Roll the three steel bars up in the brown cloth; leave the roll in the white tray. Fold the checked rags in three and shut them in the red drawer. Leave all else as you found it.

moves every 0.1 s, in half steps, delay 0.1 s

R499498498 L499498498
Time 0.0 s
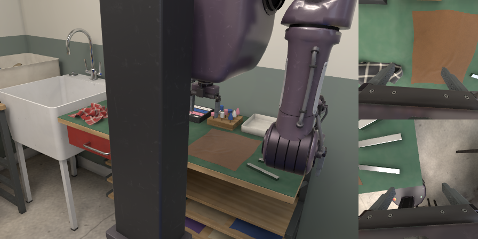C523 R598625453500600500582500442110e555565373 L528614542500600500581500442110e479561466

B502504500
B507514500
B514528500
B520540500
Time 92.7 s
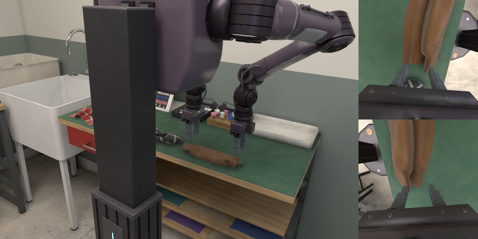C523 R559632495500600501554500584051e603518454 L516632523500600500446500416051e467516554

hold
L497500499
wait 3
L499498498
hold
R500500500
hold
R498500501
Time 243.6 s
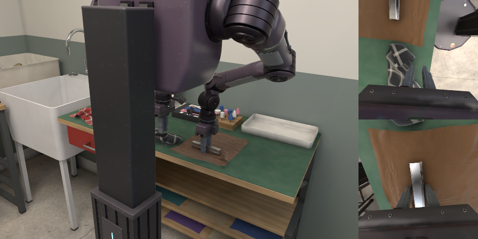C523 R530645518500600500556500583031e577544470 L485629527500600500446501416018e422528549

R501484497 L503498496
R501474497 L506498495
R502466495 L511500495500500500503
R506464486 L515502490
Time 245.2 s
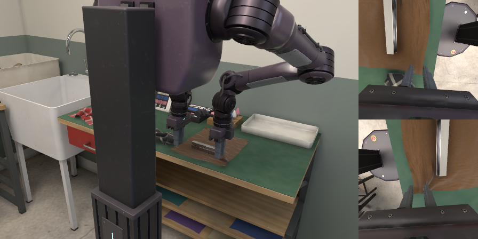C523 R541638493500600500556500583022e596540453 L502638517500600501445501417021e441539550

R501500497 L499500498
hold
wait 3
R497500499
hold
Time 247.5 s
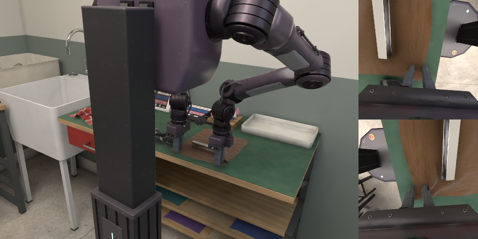C523 R541646493501600500555499583017e594544452 L502646517500600501445501417018e443542548

hold
hold
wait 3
R499502498500500500496 L501504497500500500497
R500502500
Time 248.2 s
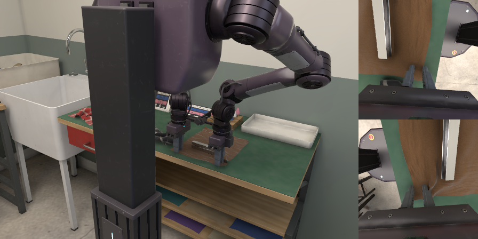C523 R541646493501600500555499583018e594544452 L502646517500600500445500417018e443542548

L502504499
hold
hold
hold
R503502501500500500496 L503504501502498499495
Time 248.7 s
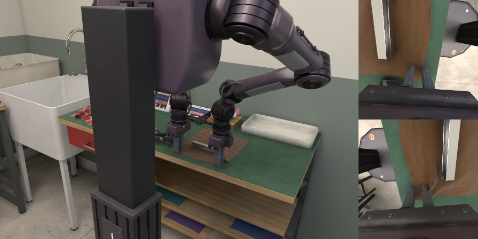C523 R541646493500600500555500583015e594544452 L501646517500600500445500417016e443542548

R504502503 L504504503
R504502504502500499497 L504504503501500497497
R504502504 L504504504
R504502504500502500497 L504504507500500500497
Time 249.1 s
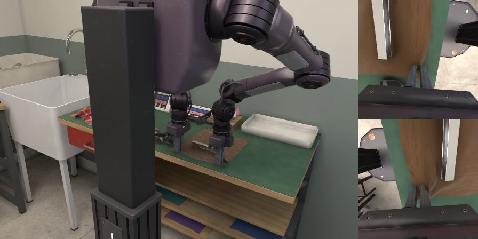C523 R541646493500600500555500584008e594544452 L502646517500600500445500417008e443542548

R505502506 L506504508
R505502506 L506504508
R505502506502500499500
R505502506 L504504507
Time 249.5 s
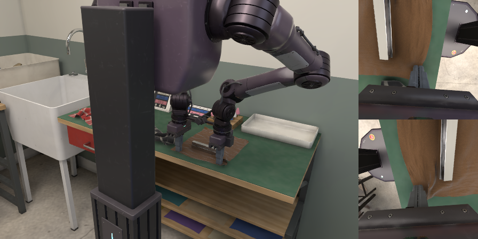C523 R542646494500600499555501583000e594543453 L502646518500600500444499417001e443542548

Re502494504 L504504507
L504504507
R504502503
hold
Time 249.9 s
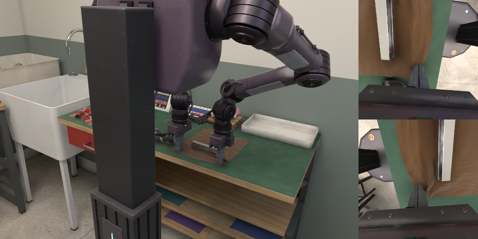C523 R542646494500600500555500583000e594543453 L502646518500600499444499417001e444542549

hold
hold
R500502496 L500504500
R496502491 L496502497
R493502486 L495502494
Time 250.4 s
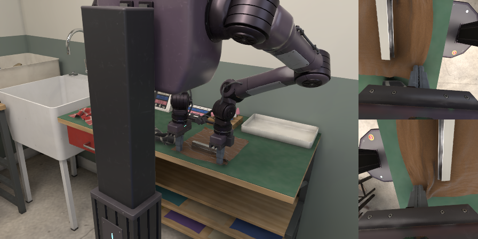C523 R542646494500600500555500583000e594543453 L503646518500600500445500417001e444542549

R490502480 L493502490
R488500479 L492502488
R489500483 L492502488
R495496489 L493498490
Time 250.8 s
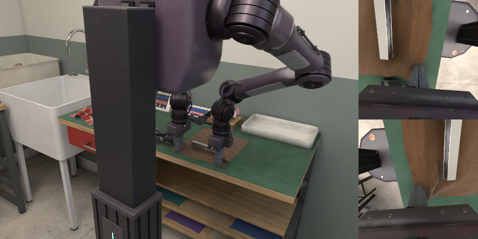C523 R540646492500600500556499583000e594544452 L502646517500600501445501417000e443542548

R499492494500500500515 L495494494500500500515
R503488501 L501490502
R503490505500500500530 L505488506500500500530
R504494507 L505494506
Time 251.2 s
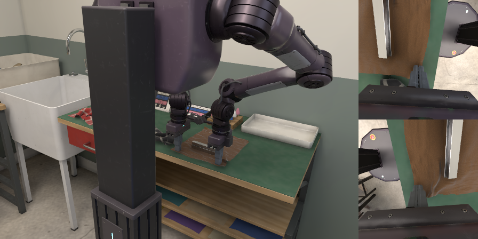C523 R540644492500600500556500583003e595543452 L502644517500600500445501417011e442541549

R505498506 L505498506
hold
hold
hold
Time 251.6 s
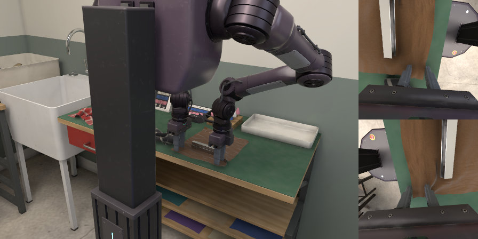C523 R541644493500600500555500583030e595542452 L502644518500600500445500417031e443541549

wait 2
R501502502500500500497 L500502500500500500497
R501504502 L501504502
R500506500 L500506500
R502508499 L499508498
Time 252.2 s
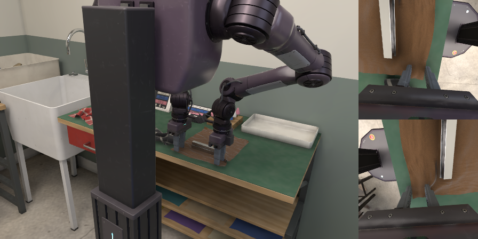C523 R541644493500600500555500583027e595543453 L503644519500600500445500417031e443541549

R501510497 L499510498
R499508498 L499508498
R499504498
hold
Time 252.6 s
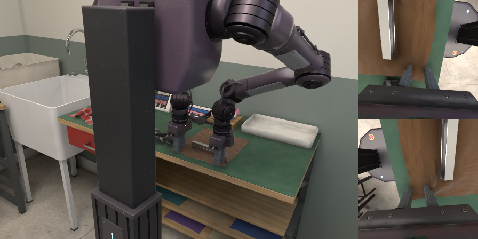C523 R542646493500600500556500583027e594543453 L503646519500600500445500417028e443542548

hold
R499504498500500500497 L499506498502500499496
hold
hold
hold
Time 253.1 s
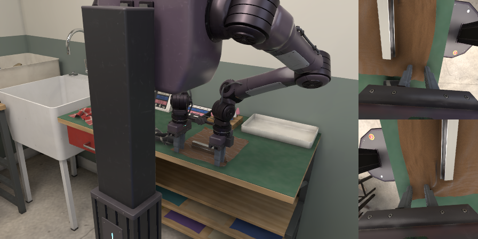C523 R542646493500600500555500583027e594543453 L503646519500600501445501417026e443542548

hold
hold
R500504500502500499495 L503506501500498500496
R501504502 L504506503
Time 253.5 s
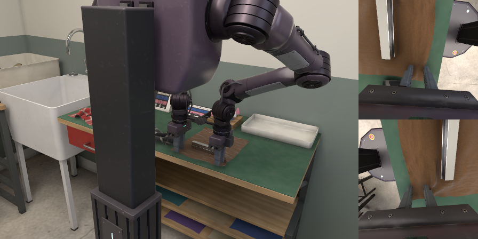C523 R541646493500600500555500583020e594543453 L502646518500600500445500417022e443542548

R504504503500500500496 L504506504502500499494
R504504504 L505506506
R505504506502502499495 L504506507502500499495
R505504506 L504506509
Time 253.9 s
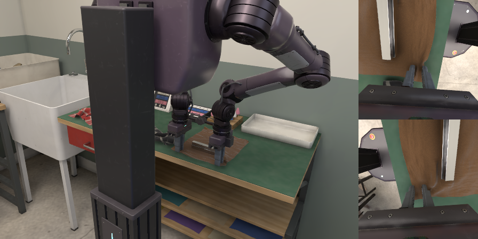C523 R541646493500600499555500584016e594543453 L503646518500600500445500417016e444542548

R505504506502500499497 L504506507502500499497
R506504508 L504506509
R506504508502502499497 L504506509502498499497
R508504507 L505506511
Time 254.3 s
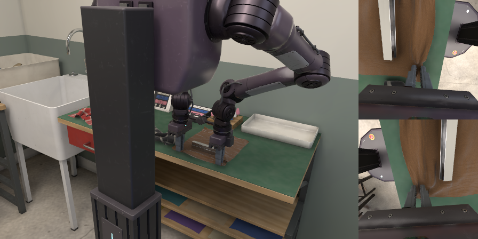C523 R542646494500600500555500583004e594543453 L503646519500600500445500417005e444542548

R507504505500500500495 L504506507
R507504505 L504506509
R507504505 L504506509
R508504507 L505506511502500499495
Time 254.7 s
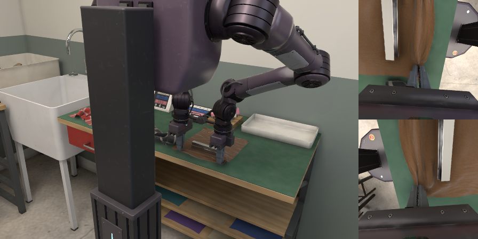C523 R542646495500600499555501583002e594543453 L504646520500600500445500417004e444542548

hold
hold
R504504504
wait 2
R504500503 L504502507
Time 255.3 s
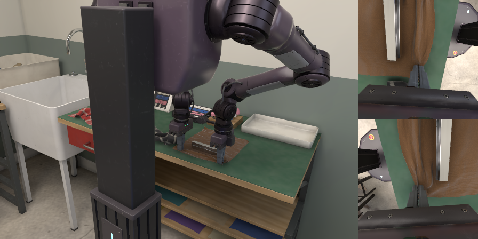C523 R543646495500600499555501583002e594543453 L504646520500600500444500417002e444542549

R504494503 L504496507
R501484502498500501500 L502486504498500501500
R500476500495500503500 L500476500496500504500
R503472501492500506500 L502472504492500506500
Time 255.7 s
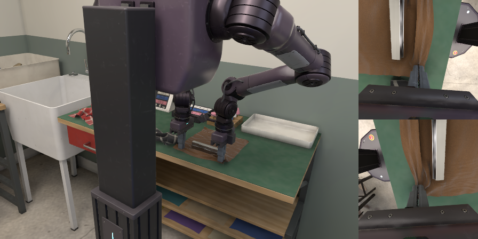C523 R543644496499600499555502583002e594542453 L505644522499600499445498417002e444541549

R505472506488500508500 L506472508488500508500
R511478513483500511500e494482523 L511476513483500511500
R512482516479500512500 L512482516480500514500
R512486521480500514500 L514486520480500514500e546488504
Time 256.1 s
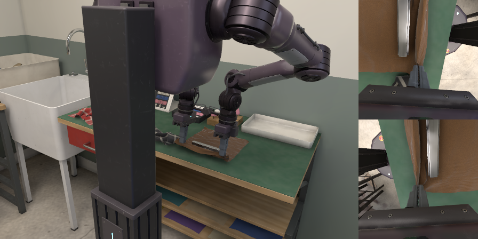C523 R545639498492599488555514582002e594539456 L506638524492599488445486418002e447539550

R512490519478500515500e478486537 L513490518480500514500e551484504
R512494516478500513500e470480548 L513494518480500514500e556484501
R511498517479500512500e463480552 L512498516480500514500e563484496
R510502515482500513500e458486550 L512502514480500514500e566486490
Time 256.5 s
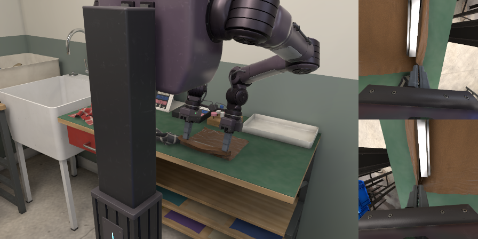C523 R548637503482594472552533578002e590536464 L510637529482594473448467421002e457536551

R509504513483500511500e453490545 L511504513483500511500e562488485
R506504508488500508500e458494536 L508502507488500508500e550492489
R503500505494500505500e469496524 L504500504494500505500e535496489
L500500500e519498493
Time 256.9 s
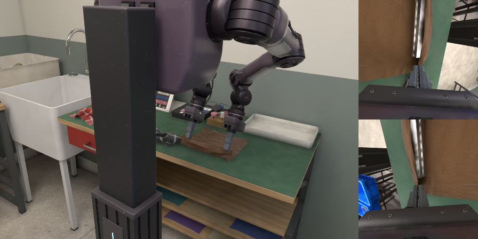C523 R550638506475589462549546574002e581533473 L512638531475589462451454426002e469533549

hold
hold
hold
hold
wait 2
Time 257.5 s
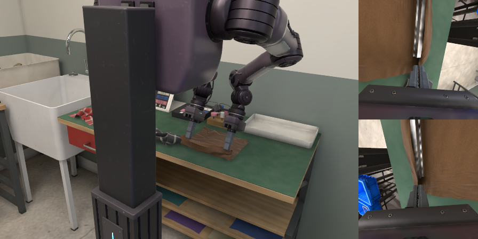C523 R550638507474589461549546574002e580533474 L512638532474589462451454426002e471533549

hold
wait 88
R499500498498500501500 L501500497498500501500
R500502500496500502500 L502502499496500502500e521498492
R502504504495500503500e469498522 L504504500496500502500e530496489
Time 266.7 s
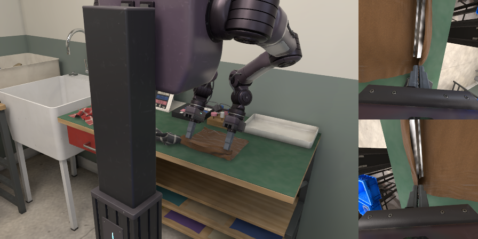C523 R550638507474588461549547573002e580533474 L512638532474588461451453426002e471533548

R503506505495500503500e461498526 L508504503495500503500e535498485
R502508508495500503500e450508525 L508506503496500504500e541504480
R502510508496500504500e441514525 L508508503496500504500e544506476
R501508506496500504500e439516521 L507510501495500503500e539508476
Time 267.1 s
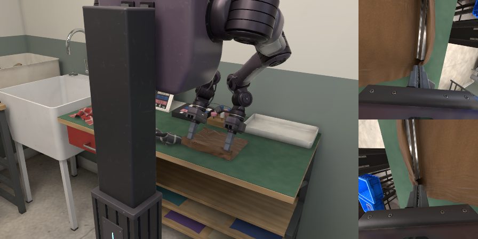C523 R550640509471586457548552571002e572533479 L514640533472586457453449428002e477532546

R501506506 L506508499496500502500e533508477
R500506504 L504506498e525508483
R500504500500500500500 L502502499
Re484506503
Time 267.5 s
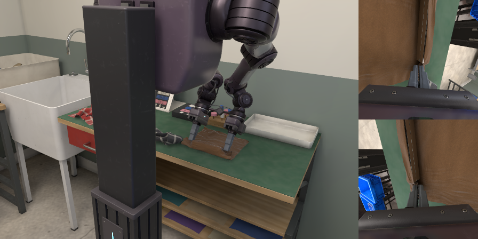C523 R551642511470584455547554570002e563536482 L515642533471585455453447430002e483533542

L499500498
R499500494 L499500498498500501500
hold
hold
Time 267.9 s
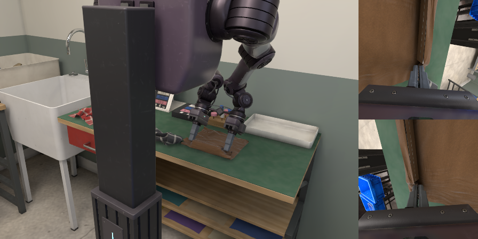C523 R551642512470584455547554570002e561537482 L516642533470584455453446430002e484534542

hold
R498500492500500500511 L498498496502500499511
hold
hold
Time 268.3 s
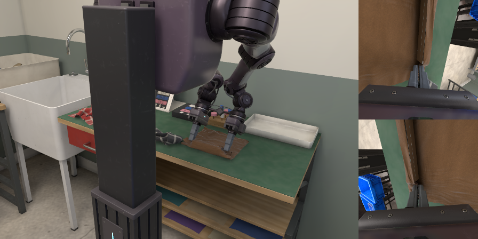C523 R551642512469584455546554570002e561537482 L516642533471584455453446430002e484534542

R498498492499500498500
hold
hold
R499498494 L498498496
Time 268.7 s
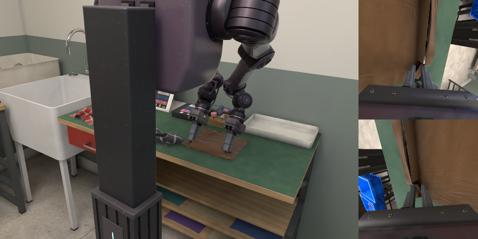C523 R551642512470584455547554570013e561537482 L516642533471584455453446430013e484534542

R501496497e496496502 L500498500
R502496499 L502496504
hold
R500496496
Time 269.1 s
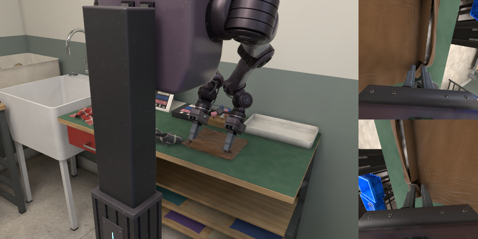C523 R551642512470584455547554570013e560536483 L516642534471584455453446430013e484534542

L498498496
hold
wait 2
R498496492
R499496489
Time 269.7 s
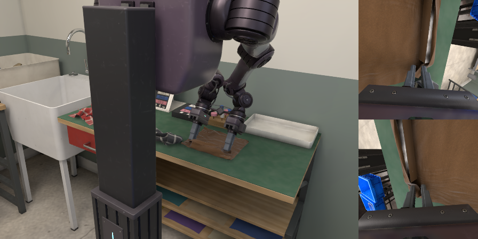C523 R551642512470584455547554570013e560536483 L516642534471584455453446430013e484534542

hold
hold
L498498496
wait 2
R499494494502500499500 L499494498502500499500
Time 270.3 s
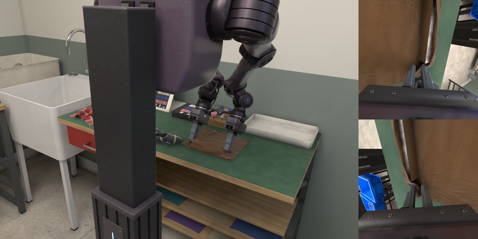C523 R551642512470584455547554570013e562536482 L516642534471584455453446430013e485534542

R503488496505500497500 L501488502505500497500
R506484499508500494500 L504484507509500496500
R507478505512500492503 L507480510512500492503
R512476514517500489500 L510476515517500489500
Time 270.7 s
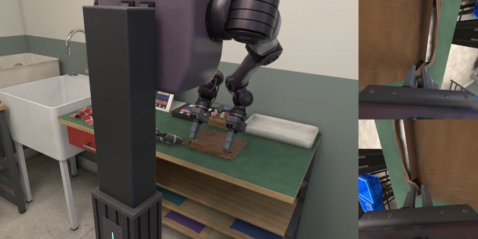C523 R552640512472586458548551572013e568533481 L517640536472587458452450428013e482531544

R517476521520500486505 L513476522521500488505
R516478523523500484500 L518480527522500485500
R518482527525500483503 L519482529523500484509
R522486531526500485500 L521484534525500483500
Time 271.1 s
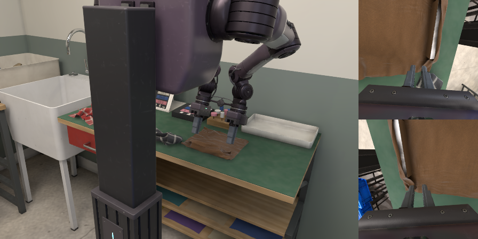C523 R555635517481594471552534578018e580526477 L520635541481594472448466422018e474526549

R525490537524500486503 L523490538523500484500
R528496544521502488500 L528496544520500486500
R534504550517502489503 L536504549516500488505
R539510557513500491500 L539510557513500491500
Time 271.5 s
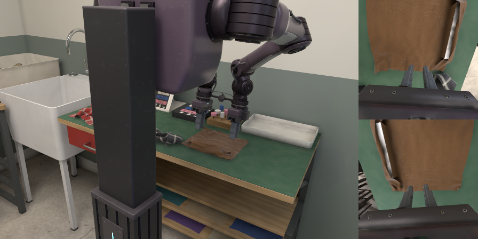C523 R561633526492599489555514582024e584523474 L526633550492599488445486417022e470522552

R538512559512498492500 L539514557513500494500
R535512554510500493500 L536512551510500493500
R527510542508500494503 L529508541508500494503
R519506529 L520504526507500496500
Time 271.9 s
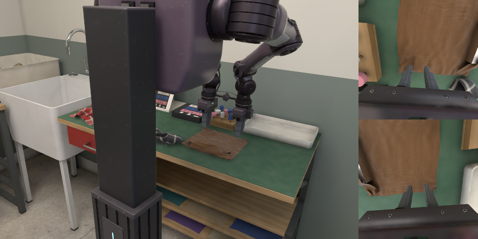C523 R569636539498600497555503583027e578525478 L534636562498600497445497417027e475525549

R512502514504500498500 L510502515505500497500
R504498504504500498500
L500500500
hold
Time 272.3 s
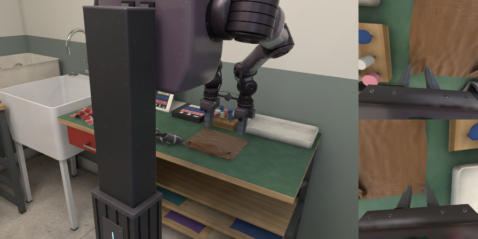C523 R572637544500600500555500583030e574527480 L537637567500600501445501417030e478526548

hold
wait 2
R500500496
hold
hold
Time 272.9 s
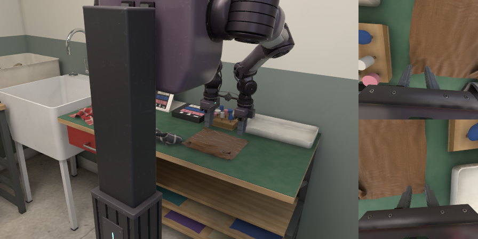C523 R572637544500600501555499583030e574527480 L538638567500600501445501417030e478526548

hold
R499506498 L502506499
R499516498 L504514500
R501522497 L504522503
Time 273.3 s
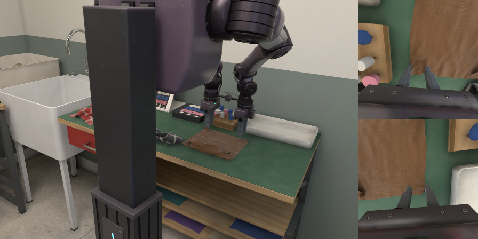C523 R572639545500600500555500583030e572529481 L538639567500600501445501417030e479527547

R500524496 L504524503
R500520496 L500522500
R499518494 L499518498
R500514496 L498514496
